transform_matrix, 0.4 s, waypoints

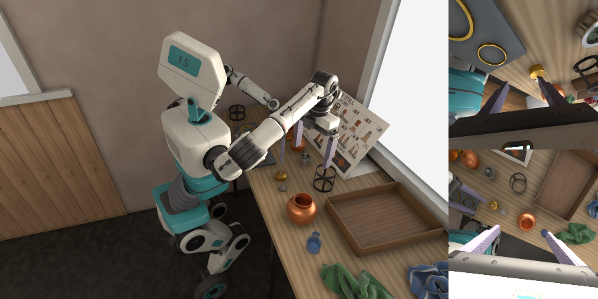R 298 -412 299, 0 0 -100, 0 -100 0, 128. L 326 -166 71, -42 -50 -76, 74 -67 3, 81. Base. Camera -290 -911 914, 35 70 -62, 87 -50 -6
right matrix: 1.000 -0.002 0.002 0.298 -0.002 -1.000 0.001 -0.412 0.002 -0.001 -1.000 0.299; gripper: 0.128
left matrix: 0.520 0.744 -0.420 0.326 0.551 -0.667 -0.501 -0.166 -0.653 0.029 -0.757 0.071; gripper: 0.081
base: 0.000 0.000 0.000

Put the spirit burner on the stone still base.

right matrix: 1.000 -0.002 0.002 0.298 -0.002 -1.000 0.000 -0.412 0.002 0.000 -1.000 0.299
left matrix: 0.425 0.801 -0.423 0.332 0.567 -0.599 -0.565 -0.171 -0.706 0.000 -0.709 0.066
